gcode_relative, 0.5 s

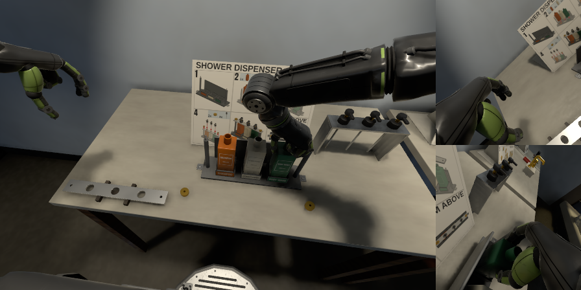R 458 -143 140, 1 -1 -100, -1 -100 1, 48, tips 15 14 124, 24 77 126, 6 77 126, -10 42 56, -22 42 51. L 398 379 310, 0 0 -100, -98 18 0, 64, tips 15 -7 125, 24 -86 126, 7 -86 126, -10 -41 66, -21 -39 60. Base. Head 7 50. Camera 99 12 569, 64 8 -77, 12 -99 0

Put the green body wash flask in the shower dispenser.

T1 G91 G1 X0.0 Y0.0 Z0.0 A0.0 B0.0 C0.0 S65.7
T1 M100 (thumb) -0.1 -9.9 0.2
T1 M100 (index) 0.4 11.0 0.2
T1 M100 (middle) 0.1 11.1 0.1
T1 M100 (ring) 0.1 -1.2 4.1
T1 M100 (little) 0.6 -3.2 4.3
T2 G91 G1 X0.0 Y0.0 Z0.0 A0.0 B0.0 C0.0 S64.0
